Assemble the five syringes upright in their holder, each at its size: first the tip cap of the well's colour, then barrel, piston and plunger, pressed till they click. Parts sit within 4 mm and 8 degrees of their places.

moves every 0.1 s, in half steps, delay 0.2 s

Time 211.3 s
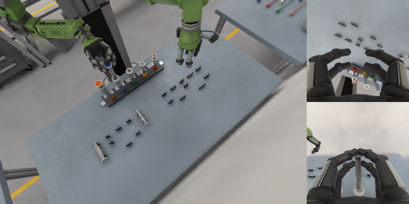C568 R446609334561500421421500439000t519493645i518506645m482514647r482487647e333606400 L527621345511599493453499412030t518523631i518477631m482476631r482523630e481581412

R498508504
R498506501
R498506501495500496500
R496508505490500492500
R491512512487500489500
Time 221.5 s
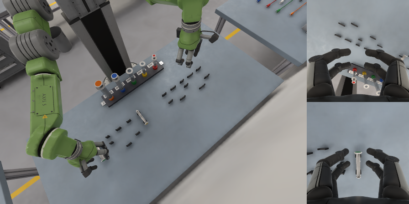C568 R430654249513598483421500438042t519471647i518529647m482529647r482471647e398582332 L527621345511599493453499412030t518523631i518477631m482476631r482523630e480581412

R498520504t500505500i500495500m500495500r500505500
R499508503t500505500i500495500m500495500r500505500
R499502503t500505500i500495500m500495500r500505500
Rt500505500i500495500m500495500r500505500
Rt500505500i500495500m500495500r500505500
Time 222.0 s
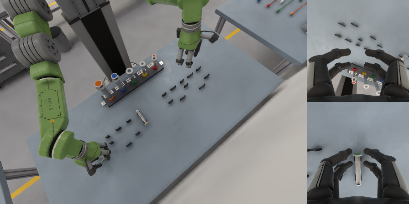C568 R430662249513598484421500438026t519480647i518521647m482521647r482479647e398584331 L527621345511599493453499412030t518523631i518477631m482476631r482523630e480581412

Rt500505500i500495500m500495500r500505500
Rt500505500i500495500m500495500r500505500
Rt500505500i500495500m500495500r500505500
Rt500505500i500495500m500495500r500505500
Rt500505500i500495500m500499500r500501500
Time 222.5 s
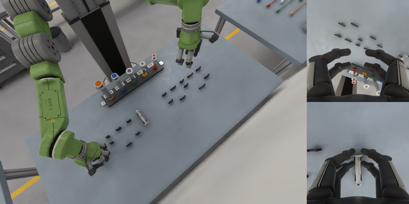C568 R430662249513598483421500438011t519488647i518514647m482514647r482486647e398584331 L527621345511599493453499412030t518523631i518477631m482476631r482523630e480581412

Rt500505500i500495500m500500499r500500499
Ri500494500m500500499
Rt500503499i500495498m500493498r500508498
Rt500510494i500485491m500481492r500519492
Rt500505497i500493496m500490497r500510497
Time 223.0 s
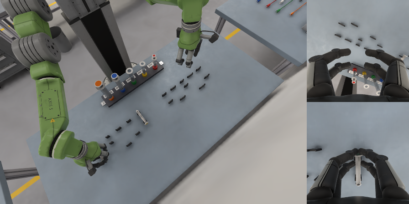C568 R430662249513598483421500438000t519494647i518508648m482513647r482486647e398584331 L527621345511599493453499412030t518523631i518477631m482476631r482523630e480581412

Rt500502499i500497498m500494498r500506498
R499494503t500501499
R499490503
R500482504
R506464506498500497500i500497499
R512446509494500494500
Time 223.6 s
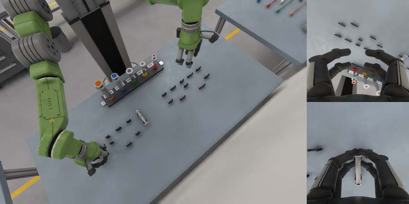C568 R430661249513598483421500438000t519494646i518507646m482512647r482488647e398584331 L527621345511599493453499412030t518523631i518477631m482476631r482523630e480581412

R529430517484500489500
R547418530475500482500
R556416545476500480500
R561420554477500481500
R563426557480500482500
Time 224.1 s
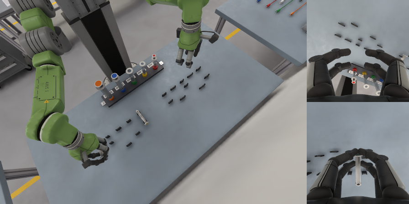C568 R438644253522593470421499438000t519494646i518507646m482512647r482488647e396587342 L527621345511599494453499412030t518523631i518477631m482476631r482523630e480581412

R562428558481500484500
R560428560481500484500
R559430562481500484500t500503499i500496499
R557434571481500484500
R552438578478500483500i500496498
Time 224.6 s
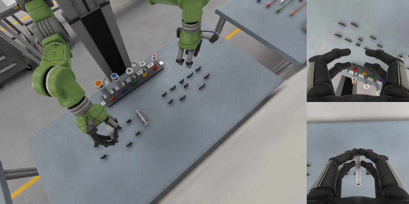C568 R454623268536581453421500439000t519494646i518507646m482512647r482488647e395592360 L527621345511599494453499412030t518523631i518477631m482476631r482523630e481581412

R544448588474500481500i500496498
R537458595472498477500
R526472604471498476500t500502499i500497499
R517486609471500476500e425520584 Le502502499
R505500612469500477500
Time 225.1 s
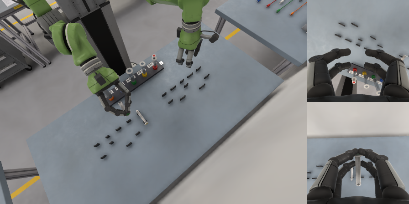C568 R467608290548560437421499439000t519494646i518507646m482512647r482488647e388598379 L527621345511599493453499412030t518523631i518477631m482476631r482523630e481581412

R496508613469500477500
R489518612469498477500
R486522612469498477500
R485526610469498477500
R484524608471498476500
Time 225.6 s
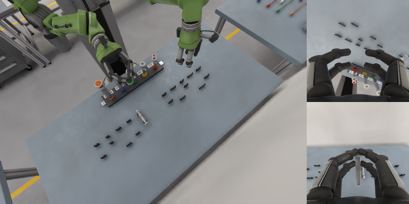C568 R467609319558530424420499439000t519494646i518507646m482512647r482488647e364604397 L527621346511599493453499412030t518523631i518477631m482476631r482523630e481581412

R485520591476498480500t500503499
R487516571482500485500
R485512549488500491500
R485510533492500495500i500496498
R488508519496500498500
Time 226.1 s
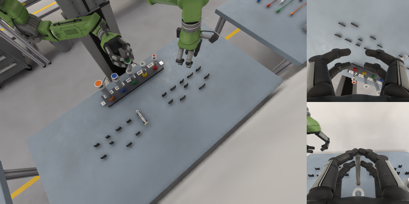C568 R463613342561503421421500439000t519495646i518507646m482512647r482488647e348608389 L527621345511599493453499412030t518523631i518477631m482476631r482523630e481581412

R494504509t500502499
hold
R499502503i500497499
hold
hold
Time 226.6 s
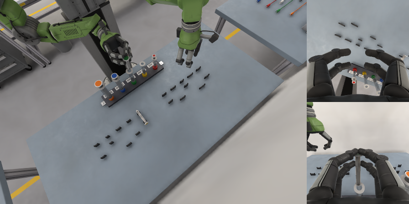C568 R461614345561500421421500439000t519494646i518507646m482512647r482488647e346607386 L527621345511599493453499412030t518523631i518477631m482476631r482523630e481581412

hold
R496508500
R494516501501500502500
R495516503
R497510502
R498506501
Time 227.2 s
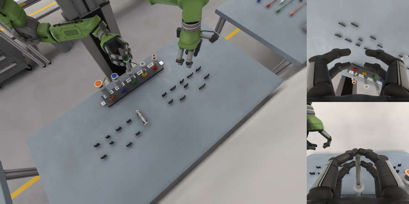C568 R461616345561501421421500439000t519494646i518508646m482512647r482488647e346608386 L527621345511599493453499412030t518523631i518477631m482476631r482523630e481581412

R501504502i500496499
R499506503496500498500
R496508505491500494500i500496498
R492512510487500489500
R489518513483500487500t500503499
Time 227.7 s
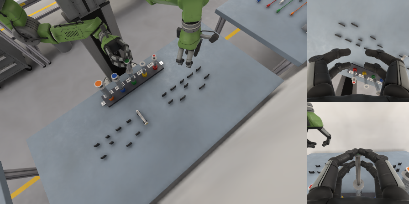C568 R460618345561501421421500439000t519494646i518507646m482512647r482488647e346608386 L527621345511599493453499412030t518523631i518477631m482476631r482523630e481581412

R491528515483500487500
R491536515485500488500t500502499
R495544510490500492500
R498546504
R498536501i500497499
